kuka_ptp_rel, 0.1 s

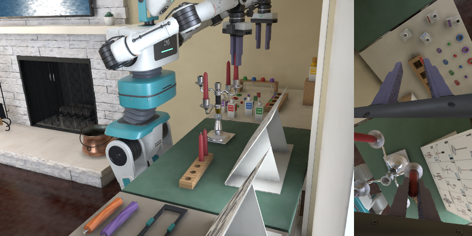R joints 114 -10 -87 63 -68 100 15, 419 109 1146, 0 0 -100, 87 -50 0, 17. L joints 128 67 -107 79 -79 111 -101, 441 480 1158, 0 0 -100, -92 39 0, 44. Torso joints 399. Base. Camera 857 -1291 1426, -44 83 -34, 89 45 -5

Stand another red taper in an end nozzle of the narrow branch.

R: PTP_REL {A1 -0.07, A2 0.03, A3 -0.07, A4 0.08, A5 -0.06, A6 -0.15, A7 0.02}
R: GRIP(31.5)
L: PTP_REL {A1 -0.02, A2 -0.02, A3 0.00, A4 -0.06, A5 0.00, A6 -0.01, A7 -0.03}
